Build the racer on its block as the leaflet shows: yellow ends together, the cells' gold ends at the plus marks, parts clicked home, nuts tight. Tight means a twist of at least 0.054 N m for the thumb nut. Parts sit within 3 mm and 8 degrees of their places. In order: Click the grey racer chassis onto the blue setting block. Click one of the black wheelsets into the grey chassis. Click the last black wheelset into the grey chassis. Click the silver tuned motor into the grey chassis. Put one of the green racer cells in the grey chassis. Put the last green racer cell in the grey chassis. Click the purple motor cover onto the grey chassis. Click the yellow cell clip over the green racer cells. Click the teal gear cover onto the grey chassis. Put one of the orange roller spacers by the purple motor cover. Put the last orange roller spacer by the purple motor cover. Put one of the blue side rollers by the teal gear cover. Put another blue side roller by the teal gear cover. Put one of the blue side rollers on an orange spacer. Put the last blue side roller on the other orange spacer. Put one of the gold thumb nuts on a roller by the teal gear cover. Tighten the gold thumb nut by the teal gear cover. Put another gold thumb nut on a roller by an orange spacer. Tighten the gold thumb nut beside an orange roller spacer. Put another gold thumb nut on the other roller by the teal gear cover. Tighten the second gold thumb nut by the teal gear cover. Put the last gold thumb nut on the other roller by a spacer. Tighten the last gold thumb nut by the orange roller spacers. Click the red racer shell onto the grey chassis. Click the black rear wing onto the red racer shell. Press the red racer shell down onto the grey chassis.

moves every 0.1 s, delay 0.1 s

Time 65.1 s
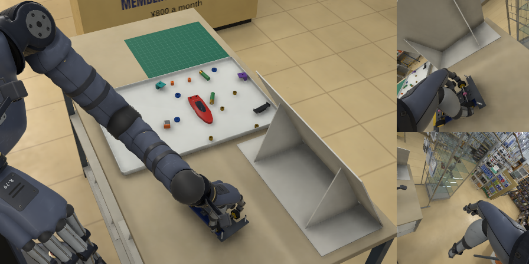C545 R453633337500600500590500457096t515488623i521606624m504606625r487607622l472604602e377615294 L518740421501600500422500438044t515493625i514413625m506455563r490457556l478458551e452705471

L499511500500500501500
L499511501
hold
hold
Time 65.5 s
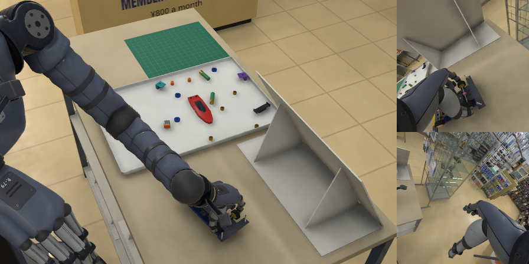C545 R452633337500600500591500457096t515488623i521606624m504606625r487607622l472604602e377615294 L518740421501600499422500438044t514493625i514413625m506455563r490457556l478458551e452705471

L499506501
L499503501t503468495i504532496
L500503500t500489500i501511500
Lt500501500i500499500
Lt500502500i500498500
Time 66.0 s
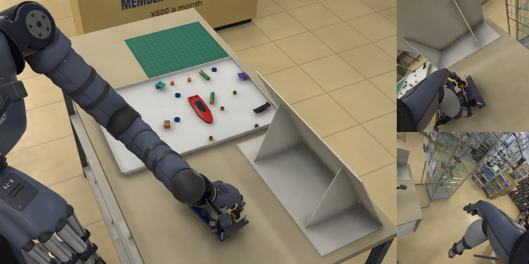C545 R453633337500600500590500457096t515488623i521606624m504606625r487607622l472604602e377615294 L518740421500600500422500438045t514494625i514412625m506455563r490457556l478458551e452705471

Lt500503500i500497500
Lt500503500i500497500
Lt500505500i500495500m500501505r500502504l501502503
Lt501503500i501498500m500500506r500501503l500501503
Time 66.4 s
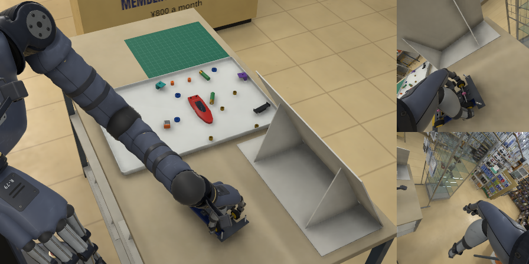C545 R453633337500600500590500457096t515488623i521606624m504606625r487607622l472604602e377615294 L518741421500600500422500438050t514497624i514409625m506455563r490457556l478458551e452705471

Lt501501500i501500500m500500506r500502507l501502505
Lm500500506r500501504l500501503
Lm500501505
Lr500500502l500500502
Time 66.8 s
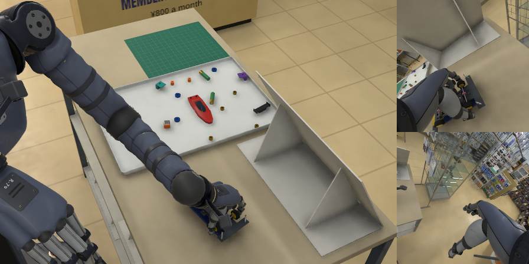C545 R453633337500600500590500457096t515488623i521606624m504606625r487607622l472604602e377615294 L518741421500600500422500438053t515499625i515407625m506456571r490460562l478460556e452705471

Lr500500502
L500498501m500500501r500500502
L500490501r500500502l500500502
L500480502r500500502e507495503
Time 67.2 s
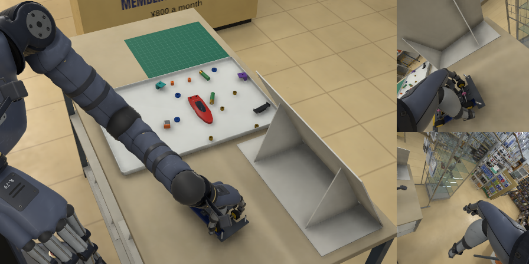C545 R453633337500600500590500457096t515488623i521606624m504606625r487607622l472604602e377615294 L518740421500600500422500438052t515499625i515407625m506456574r490460564l478460558e453705471

L501470508500501500500e509494510
L502465518500503500500t500497500i500505500e509493517
L504469532500505500500t500489500i500513500e506494529
L505475543500506500500t500489500i500513500e502494539
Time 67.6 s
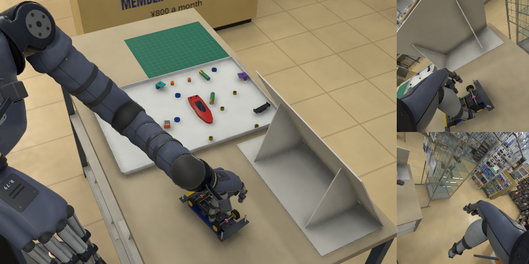C545 R453633336500600500590500457096t515488623i521606624m504606625r487607622l472604602e377615294 L518727426500600500420500440049t515498625i515410625m506456574r490460566l478460559e456702479

L505478548500506500500t500489500i500512500e500493543
L505478548500506500500t500490500i500512500e498490544
L504478548500507501500t500490500i500505500
L503479548500507501500t500491500i500505500
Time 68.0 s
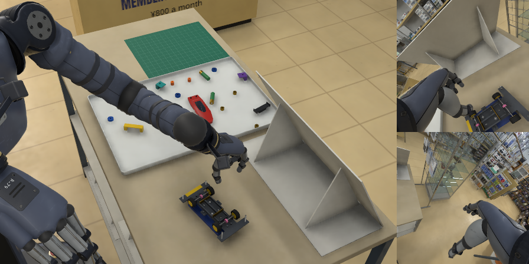C545 R453633337500600500591500457096t515488623i521606624m504606625r487607622l472604602e377615294 L521718447500600500414500448027t515484625i515427625m506456574r490460566l478460559e455698498

L498484549500507500500t500498499i500506499
L493490550500508500500t501487497i502519496m500500498r500500498l501500498
L486497550500508500500t500497499i500504499m500501500r499500500l501501500
L480502548500508500500t501483496i502513496m500500498r500500498l501500499
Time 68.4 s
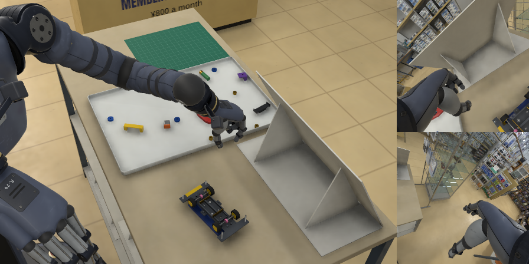C545 R453633337500600500590500457096t515488623i521606624m504606625r487607622l472604602e377615294 L519712468500600500409500459011t516473623i516439623m506456573r490460565l479460558e446692519

L475507545500508500500t499504501i499491502m500500501r500500501l500500501
L473511542500508500500t499505502l500500501
L470516539501508500500
L468519538501508500500
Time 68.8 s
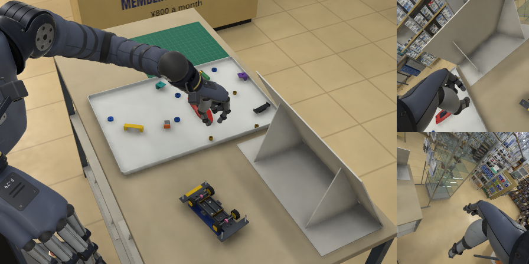C545 R453633337500600500591500457096t515488623i521606624m504606625r487607622l472604602e377615294 L508715487500600499405500470014t515474624i516433625m506457574r490460566l479461559e425685537

L467521536500507500500
L466522534500507500500
L464524532501506501500
L464524531501506500500
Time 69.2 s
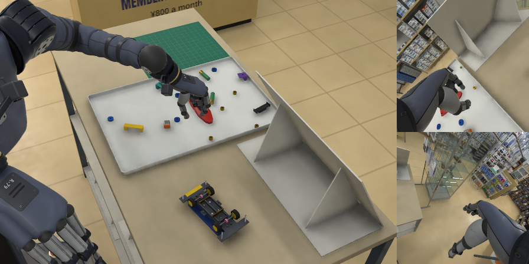C545 R453633337500600500590500457096t515488623i521606624m504606625r487607622l472604602e377615294 L494724502500600499402500481017t515476625i515431625m506456574r490460566l479461560e398682541

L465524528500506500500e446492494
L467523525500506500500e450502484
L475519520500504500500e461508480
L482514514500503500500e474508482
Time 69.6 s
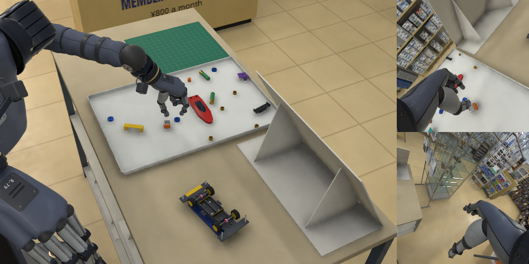C545 R453633337500600500590500457096t515488623i521606624m504606625r487607622l472604602e377615294 L480734514500600500401500490017t515476625i515431625m506456574r490460566l479461560e377682536

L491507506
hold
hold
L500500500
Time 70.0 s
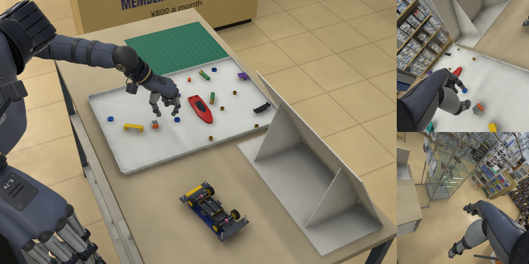C545 R453633337500600500590500457096t515488623i521606624m504606625r487607622l472604602e377615294 L476737517500600500400500492017t515476625i515431625m506456574r490460566l479461560e374683534

L499500500
L495500500500504500500e495500497
L489500499500509500500e489498495
L482500499500515500500e483493495
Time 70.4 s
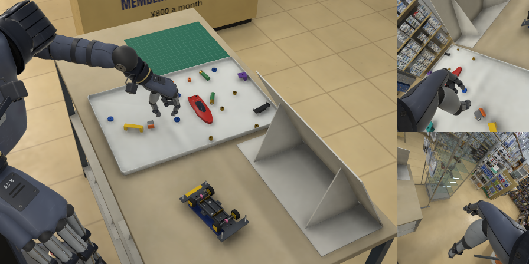C545 R453633337500600500590500457096t515488623i521606624m504606625r487607622l472604602e377615294 L475737517500600500400500496017t515476625i515431625m506456574r490460566l479461560e371682533

L478500500500518500500e481489496
L480501500500516500500e484490496
L486500500500512500500e489495495
L493500500
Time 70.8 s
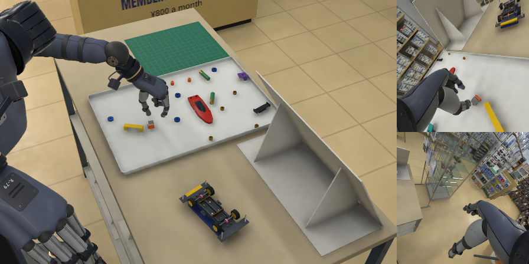C545 R453633337500600500591500457096t515488623i521606624m504606625r487607622l472604602e377615294 L466737516500600500402500519017t515476625i515431625m506456574r490460566l479461560e364679531

L498500500500502500500
hold
hold
L499502500500495500500e496514486
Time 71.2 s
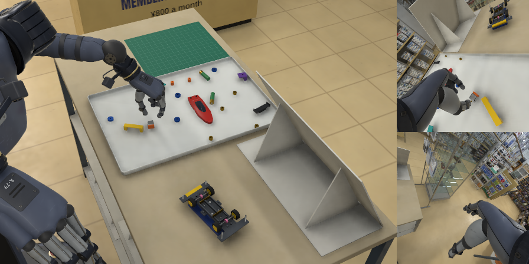C545 R453633337500600500590500457096t515488623i521606624m504606625r487607622l472604602e377615294 L465737516500600500403500523017t515476625i515431625m506456574r490460566l479461560e364679531

L498504500500489500500e493527472
L497506499500482500500e492531464
L496508499500478501500e493524467
L496509499500479501500e495519471
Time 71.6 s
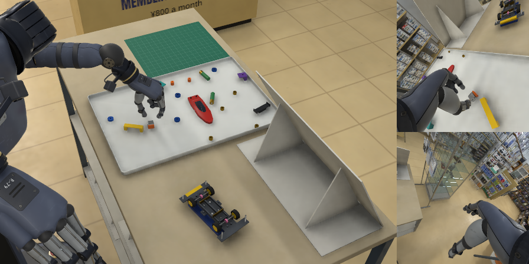C545 R453633337500600500590500457096t515488623i521606624m504606625r487607622l472604602e377615294 L464739516500600500400500503017t515476625i515431625m506456574r490460566l479461560e361690517

L498510500500484500500
L499512500500491500500
L499513500t500494500i499503500
L500508501t501493500i500504500
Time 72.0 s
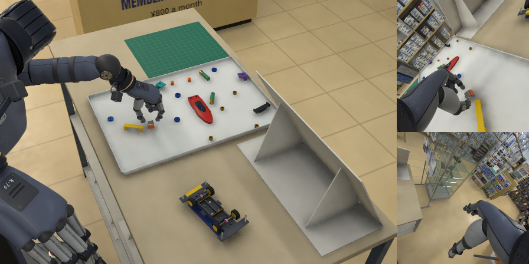C545 R453633337500600500590500457096t515488623i521606624m504606625r487607622l472604602e377615294 L464744516500600500401500484017t515476625i515431625m506456574r490460566l479461560e360695510

Lt501493500i500504500
L500500500t500494499i500504500
Lt500495499i500504500
Lt500500499i500501500
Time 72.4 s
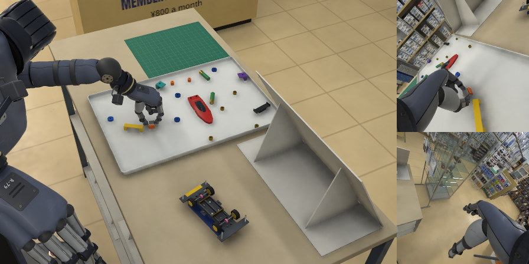C545 R453633337500600500590500457096t515488623i521606624m504606625r487607622l472604602e377615294 L464745516500600500401500484007t515468624i515435625m506457574r490460566l479461560e360695509

Lt501495499i501505499l500500499
Lt501490497i502510497m500500497r500500497l500500497
Lt501486496i502514496l501500497
Lm500500497r500500497
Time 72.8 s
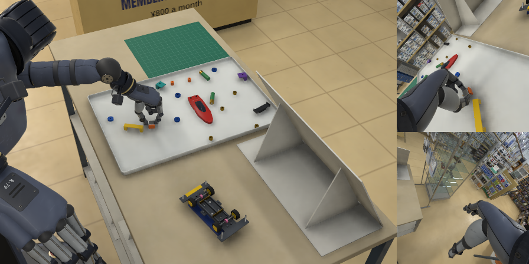C545 R453633337500600500590500457096t515488623i521606624m504606625r487607622l472604602e377615294 L464745516500600500401500484005t515467624i516436625m506456572r490460564l478461558e360695509

Lt501487496m500500497r500500497l501499498
Lm500500497l501499498
Li502513496m500500497r500500497l500500498
L500498500m500500497r500500497l500500498
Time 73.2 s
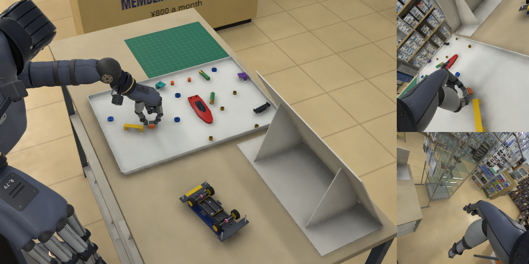C545 R453633337500600500590500457096t515488623i521606624m504606625r487607622l472604602e377615294 L463745516500600500401500484005t515467624i516437625m506456568r490460561l479460555e360695509

L500491500
L501482498500501500500m500500497r500499497l500499498
L508478487500504500500
L516479474500509500500
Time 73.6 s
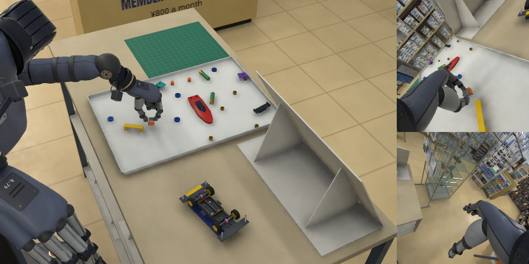C545 R453633337500600500590500457096t515488623i521606624m504606625r487607622l472604602e377615294 L465739514500600500401500486005t515467624i516437625m506456565r490459557l479459552e361694512

L522483463500513500500m500499498r499499499l500499499
L525487457500514500500
L527488454500515500500
L527489454500516500500t502487496r500498499
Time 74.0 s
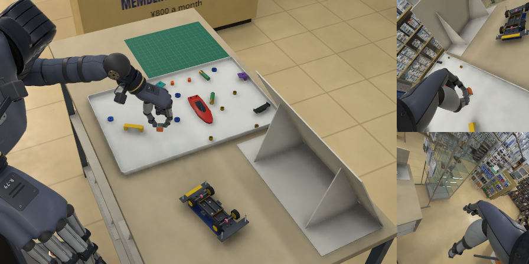C545 R453633337500600500590500457096t515488623i521606624m504606625r487607622l472604602e377615294 L475732496500600500400500507005t515467624i516437625m506455563r490458557l478458551e375699517

L527490454500516500500
L527492454499515500500
L527493454499515500500
L527495453500516500500
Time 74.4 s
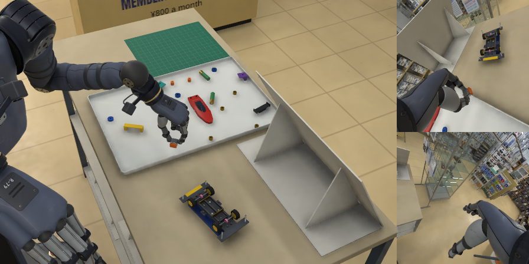C545 R453633337500600500590500457096t515488623i521606624m504606625r487607622l472604602e377615294 L487729476500600500404500530006t516467624i516437625m506455563r490457556l478458551e397705519

L527496453500516500500
L527497453499516500500
L527499453499516500500e547506481
L528500453499516500500e545505476
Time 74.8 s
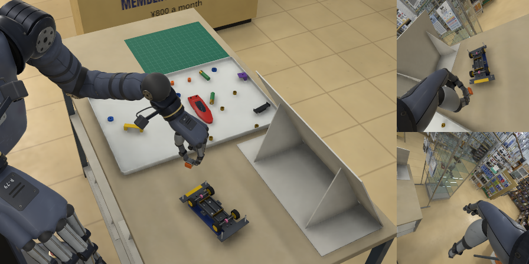C545 R453633337500600500590500457096t515488623i521606624m504606625r487607622l472604602e377615294 L499728456499600501414499552006t516467624i516437625m506455563r490457556l478458551e419707514

L527500453499515500500
L527501453499515499500
L525502455499515499500
L523502459499514500500
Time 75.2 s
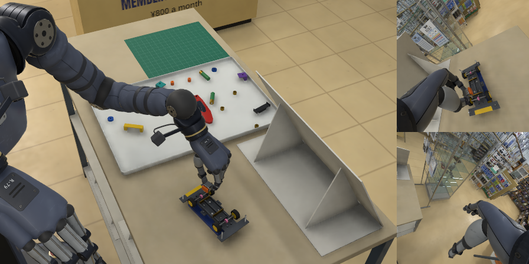C545 R453633337500600500590500457096t515488623i521606624m504606625r487607622l472604602e377615294 L510728436500600501428499570006t516467624i516437625m506455563r490457556l478458551e438707502

L518501468499511500500
L512501478499507499500
L506501489
L501500496499501500500
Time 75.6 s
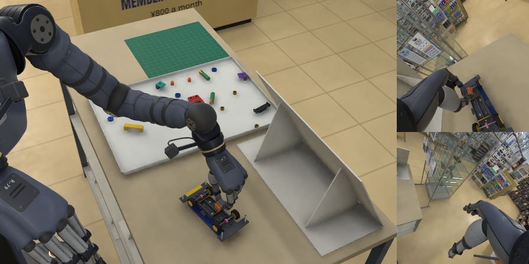C545 R453633337500600500590500457096t515488623i521606624m504606625r487607622l472604602e377615294 L516729426500600501437499578006t516467624i516437625m506455563r490457556l478458551e446706495

hold
hold
L501502501498500501500
L501505501496499503500
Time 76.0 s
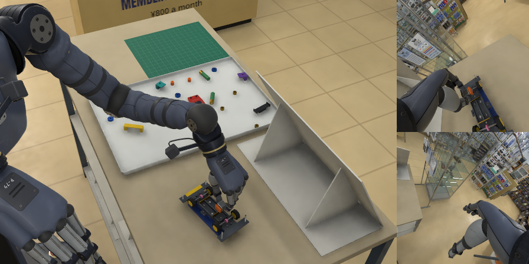C545 R453633337500600500590500457096t515488623i521606624m504606625r487607622l472604602e377615294 L516729426499600500437500578006t516467624i516437625m506455563r490457556l478458551e446706495

L501507501496499505500
L501508502496499505500
L502508502495500505500
L501508501496500505500
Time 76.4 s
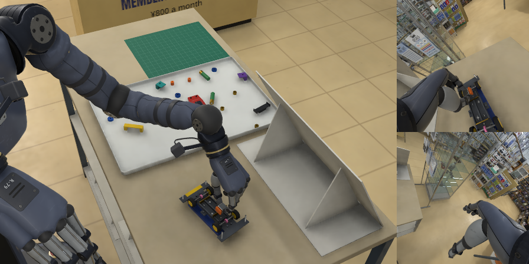C545 R453633337500600500590500457096t515488623i521606624m504606625r487607622l472604602e377615294 L516733426492599493436500577006t516467624i516437625m506455563r490457556l478458551e445706494

L501509501497499503500
L501510501
L500508500499500501500
hold
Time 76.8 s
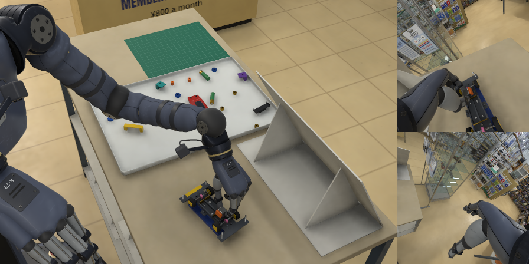C545 R453633337500600500590500457096t515488623i521606624m504606625r487607622l472604602e377615294 L516736426488599490436500577006t516467624i516437625m506455563r490457556l478458551e444707494

L499501501500500500500
hold
L499502501
L499503501
